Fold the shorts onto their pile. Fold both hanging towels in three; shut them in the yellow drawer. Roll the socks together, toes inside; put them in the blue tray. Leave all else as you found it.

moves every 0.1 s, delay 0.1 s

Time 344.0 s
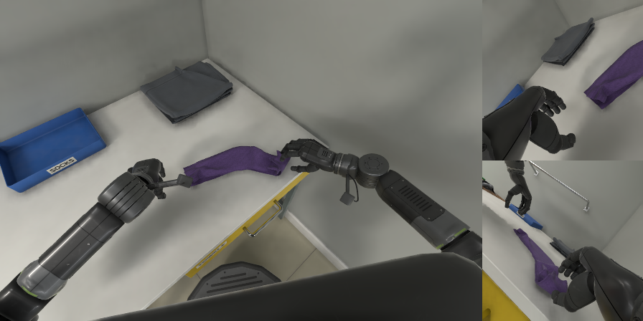C556 R539648345445578531432437539035t515522624i521571625m504572625r487572622l472574610e613609255 L447640323498600509526509404048t515485625i521421625m504422625r487421621l473419609e399616243 E490556

R493509503503500505500
R494504503
hold
R499500501500500500500
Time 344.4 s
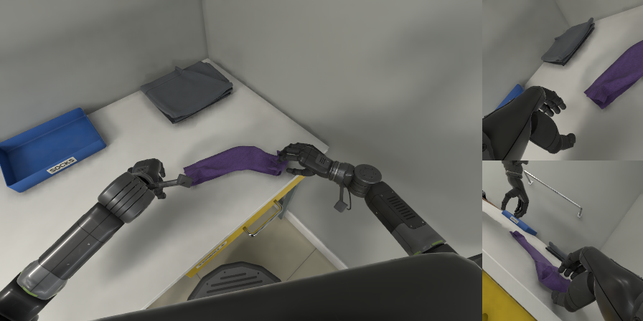C556 R537651346439571535439429536035t515522624i521571625m504572625r487572622l472574610e605616253 L447640323498600509526509404048t515485625i521421625m504422625r487421621l473419609e399616243 E490556

R500500500
hold
Rt500503500i500499500m500497500r500497500l500498500
R499500501t500505500i500497500m500495500r500494500l500495500
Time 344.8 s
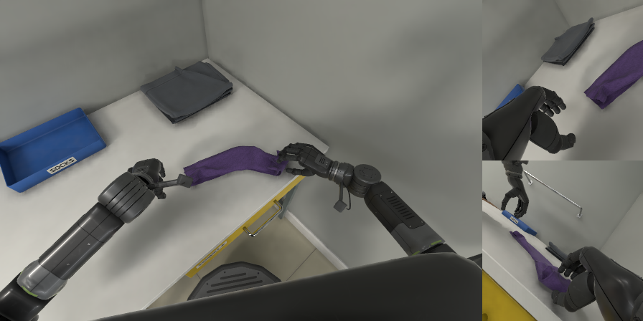C556 R537651347438571535439429536034t515522624i521571625m504572625r487572622l472574610e605616253 L447640323497600509526509404048t515485625i521421625m504422625r487421621l473419609e399616243 E490556

R498501501t500505500
R498501501t500505500i500497500m500495500r500494500l500495500
R498501501t500504500i500497500m500495500r500494500l500494500
R498501501t500504500i500497500m500495500r500494500l500494500
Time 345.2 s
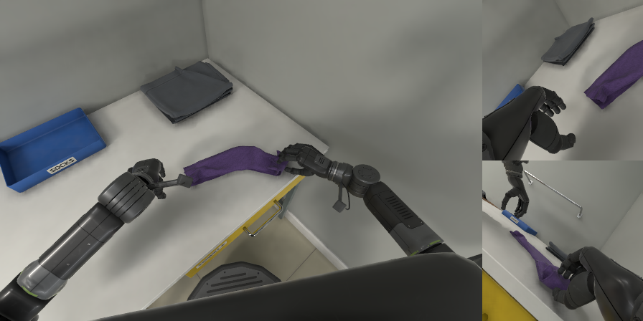C556 R537652347438571535439429536025t515527624i521568625m504566625r487566622l472569610e604616253 L447640323498600509526509404048t515485625i521421625m504422625r487421621l473419609e399616243 E490556

R498501501t500504500i500497500m500495500r500494500l500494500
R498501502t500504500i500497500m500495500r500494500l500494500
R498501502t500504500i500497500m500495500r500494500l500494500
R498501501t500504500i500497500m500495500r500494500l500494500
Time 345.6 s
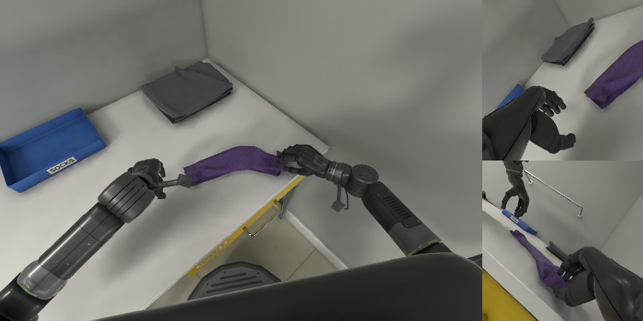C556 R536653347438571535439429536015t515532624i521564625m504560625r487558622l472561610e604617254 L447640323498600509526509404048t515485625i521421625m504422625r487421621l473419609e399616243 E490556

R498501501t500504500i500497500m500495500r500494500l500494500
R498502501t500505500i500496500m500495500r500494499l500494500
R498502501t500505500i500496500m500494500r500495499l500494499
Rt500506500i500496501m500494500
